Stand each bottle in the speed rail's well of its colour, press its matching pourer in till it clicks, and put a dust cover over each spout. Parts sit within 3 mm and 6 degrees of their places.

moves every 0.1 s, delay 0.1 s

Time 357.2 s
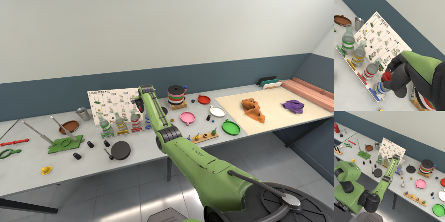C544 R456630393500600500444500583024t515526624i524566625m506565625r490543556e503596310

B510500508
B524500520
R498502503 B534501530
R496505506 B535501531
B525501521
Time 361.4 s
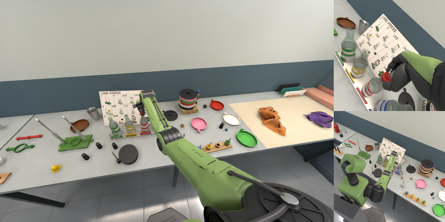C544 R456637393500600500445500583032t516522624i523570625m505568625r490543556e504597309

R499494500r500498507
Rr500498506
Rr500499505
hold
Rt500504500i500497500m500497500r500500502
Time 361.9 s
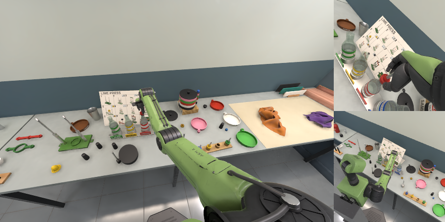C544 R456634393500600500445500583033t515522624i523570625m506570625r490540564e503597309

R500499500t500512500i500489500m500489500
Ri500489500m500489501
Rt500506500i500495500m500496500
R500501500t501508498i500496499m500497499r500500499
R500502500t502519493i499491497m500492496r500500497
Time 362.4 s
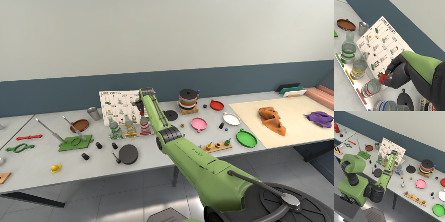C544 R456634393500600500445500583013t515533624i523560625m506560625r490540566e503596310

R500504500t502520492i499490496m500490496
R500508499t501512496i499494498m500493497r500500497
R501514499t500507498i499497499m499494498r500500497
R500520499t500503500i499498500m499496499r500501498
R501525499t500503500i499499500m500497499
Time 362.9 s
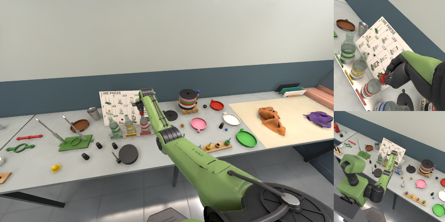C544 R456635394499600501445498583008t516536623i524559625m506560625r490540562e503597310

R501531500
R501535500
R501535500
R501533500t500504499m500498500r500500501
R501526500
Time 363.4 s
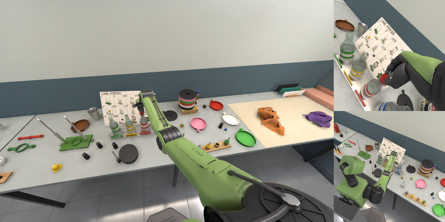C544 R455636396498600504445496583009t515535623i523559625m506560624r490541561e502597313

R501517500
R501510500
R501504500
R501503499
Rr500500501
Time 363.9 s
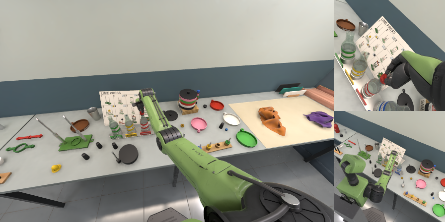C544 R456635393499600500445499583009t515535623i523559625m506560625r490541562e503597310

hold
R500504500i500498499
hold
hold
R500503500t500503499
R500501500t500501500i500499500m500499500
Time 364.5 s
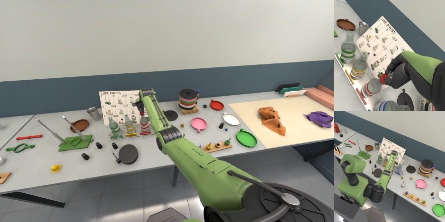C544 R456635393499600500445499583009t515535623i524559625m506560625r490541562e503597310

R500495500t500499500i500501500m500501500
R500488500t500498500i500502500m500502500
R500477500500499500500t500496500i500504500m500505500
R500471499t500487501i500513501m500513500r500500502
R503473500500500500500t500479501i500520501m500520500r500499503
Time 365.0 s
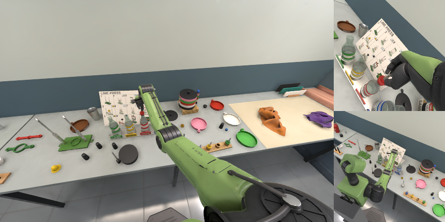C544 R456628393500600500444500583016t515532624i524562625m506564625r490541563e503595310

R508480500500502500500
R519488499500504500500
R530496497500506500500i500503500r500500501
R540503493500508500500
R546507489500509500500t500499500
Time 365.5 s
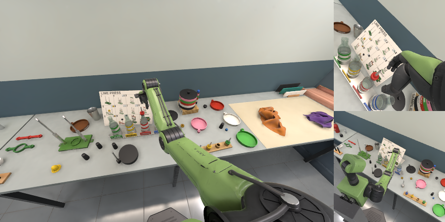C544 R466620392500600500450499587054t515512624i524581626m506582625r490540566e506597310

R548511486499511500500
R547514484499511500500
R546517483500512499500
R546518482500512499500
R545519481499513500500
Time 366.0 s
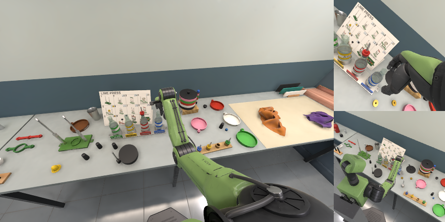C544 R491627384500600501469499595055t515512624i524581626m506582625r490540566e520614302

R544519480499513500500
R543520480500514500500
R542521479500514500500
R542521479499514500500
R542522478499514499500
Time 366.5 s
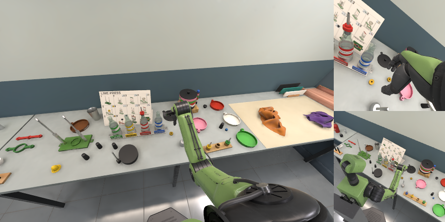C544 R515638372499600501495499600055t515512624i524581626m506582625r490540566e538626290

R541523477500514499500
R541522477500515500500
R540522477500515500500
R539523477500515500500
R539524476499515500500
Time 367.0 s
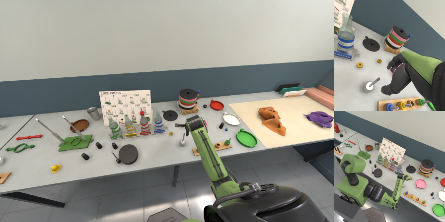C544 R537650360500600501523499597055t515512624i524581626m506582625r490540566e558631275

R539524476499514499500
R535522478500513499500
R530519480500511500500
R522514485500508500500
R515509490500505500500
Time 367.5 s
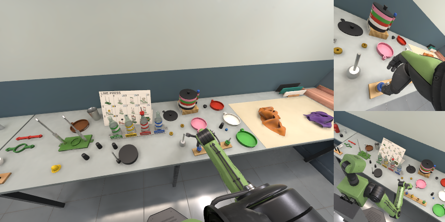C544 R555662348500600500546500589055t515512624i524581626m506582625r490540566e576629261

R507505496500503500500
R502501499
hold
hold
R500507500500498500500t500504500i500496500m500496500
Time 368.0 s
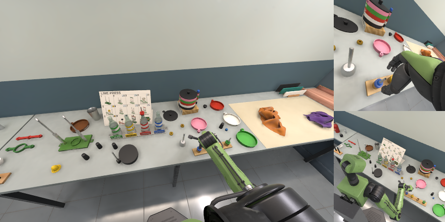C544 R558664346500600500549500587055t515512624i524581626m506582625r490540566e580627258

R500516500500496500500t500505500i500495500m500495500
R500523500500494500500t500505500i500495500m500495500
R500527501500493500500t500504500i500494500m500495500
R501528500500493500500t500504500i500494500m500495500
R500525500500494500500t500504500i500494500m500495500
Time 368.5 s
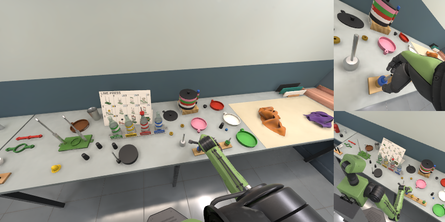C544 R559676346500600500539500592041t515518625i524573626m506574625r490540566e578629254

R500518500500495500500t500504500i500494500m500495500
R500512500500497500500t500504500i500494500m500495500
R500506500t500505500i500494500m500495500
Rt500505500i500494500m500495500
Rt500500499i500499500m500495500
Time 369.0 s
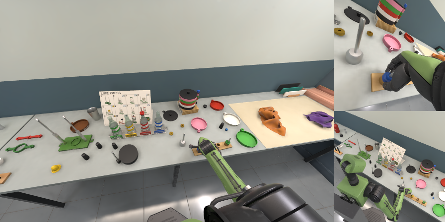C544 R559682346500600500535500594028t515523625i524565626m506566625r490540566e577629253

Rm500495500
Rt500502500i499497499m500499500
Rt501516497i499490497m500496497r500500499
R500498499t502526493i498486496m500492496r500500497
R500490500500502500500t503527492i498486496m500490496
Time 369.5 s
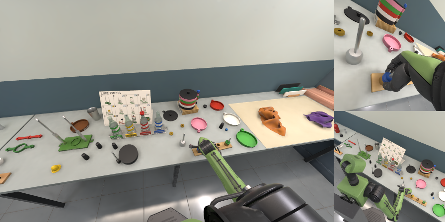C544 R559682346500600500535500594026t514523624i524564626m506564625r490540565e577629253

R499481501500504500500m500489496r500500497
R498474504500505500500t503526492i497485495r500500497
R496471508500506500500m499488495
R491467515500505500500t504527492i497484495r500500497
R486464521t504528491
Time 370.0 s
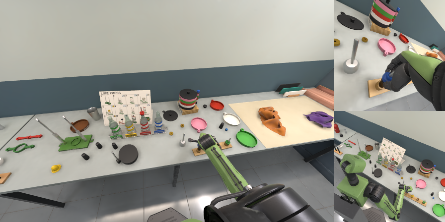C544 R557670349500600500543500590025t514524624i524564626m506564625r490540561e578629257

R480462525500498500500t504529491r500501497
R475464527500495500500t504529490i498483494m500488495
R471466528500492500500t504530490r500501498
R469469527499489500500m500487494r500501498
R467472527500487500500t504531489r500501499
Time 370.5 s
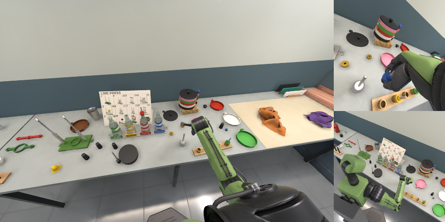C544 R545650363500600500535500594024t514525624i525563626m506564625r490541557e566629274

R464475527500486500500t504532489i496482493r500502499
R462478526500485500500t504532488m499486494
R460479525500485500500t505533488
R458482525501485500500
R457484525501485500500t505534487i497481493m499485493
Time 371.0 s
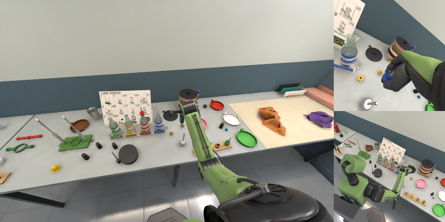C544 R524638377500600499509501600024t514525624i524563626m506564625r490544556e547625291

R456486524500485500500
R455488523500486500500
R454490522501486501500
R454492521501487501500
R458495518500488500500
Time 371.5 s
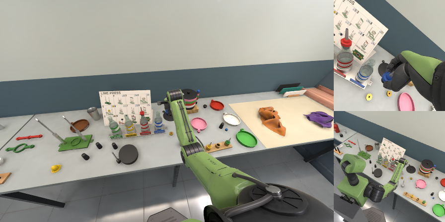C544 R500631390500600500481500598024t514525624i525563626m506564625r490544556e529615303

R462496516500490500500
R471498512501493501500
R481499507501496501500
R490500503500498500500
R497499501500499500500
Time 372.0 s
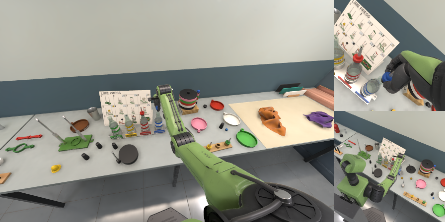C544 R485630397500600500467500594024t514525624i525563626m506564625r490544556e518605309

hold
R500500499
R500502499
R500506500
R499511502
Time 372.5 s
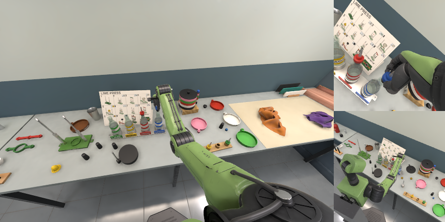C544 R484630397500600500467500594024t514525624i525563626m506564625r490544556e517605310

R499512502
R500511500
R500511500
R500512500
R501511500
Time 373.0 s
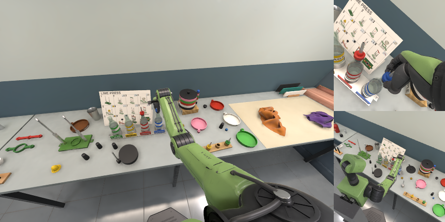C544 R484637398500600500467500594024t514525624i525563626m506564625r490544556e517606309

R501510500t506534487i495480492
R500506500
hold
hold
Ri498480492m500486494
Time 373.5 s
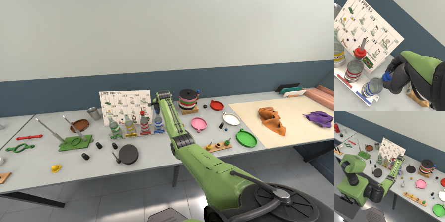C544 R484639398500600500467500594024t516525624i523564626m506563625r490544556e518607309

Rt503526492i499484495m500490496
Rt501509498i499495499m500496499
R500501500t500499500i499501500m500501500
R500500500t500498500i499502500m500502500
R500499500t500497500i499503500m500503500
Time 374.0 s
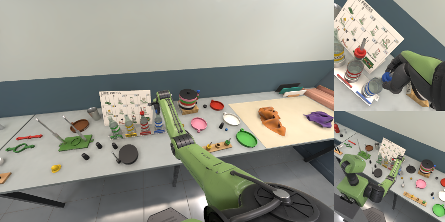C544 R484639398500600500467500594028t516522625i523565626m506564625r490544556e518607309

R501495500t500497500i499504500m500504500
R501491499i500506499m500505500r500498504
R500488499t499501500i501504499r500497506
R500489499t499502500r500498507
R500493500t500503500r500499506
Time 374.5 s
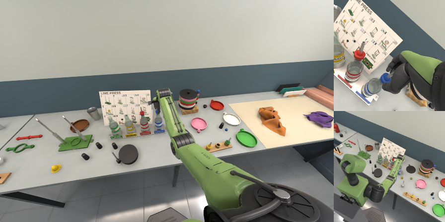C544 R484635397500600500467500594035t515521625i524572625m506570625r490541561e518606309

Rt500502500i500499500
Rr500500503
hold
Rt500505500i500497500m500496500r500500501
R500499500t500512500i500489500m500488500
Rt500512500i500489500m500488500
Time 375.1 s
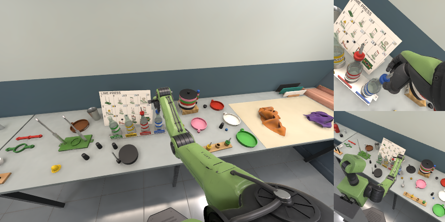C544 R484634397500600500467500594031t515524625i524570625m506570625r490541566e517606309

Rt500503500i500497500m500499500
R500501500t501510497i499496499m500496498r500500499
R500502500t500508498r500500497
R500503500i500496499
R500508499r500500498
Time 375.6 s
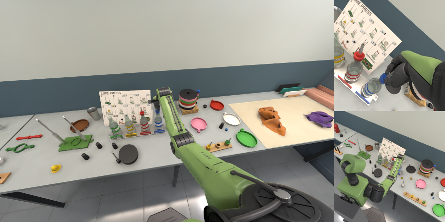C544 R484634397500600500467500594010t515535624i523561625m506560625r490541565e518606309

R500514499r500500499
R500519499
R500525500t501505498
R500530500
R500534500
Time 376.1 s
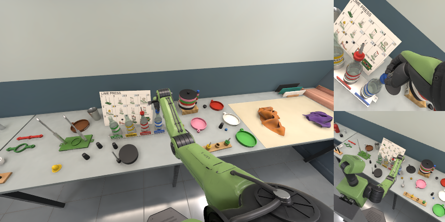C544 R484635399499600502467497594011t515535624i524560625m506560624r490541563e517606311

R501533500
R501530499t502510498r500500499
R501522499t502512498i499497500m500498500
R501514499t502513497m500497500
R501507500t502513496i499495499m500496499
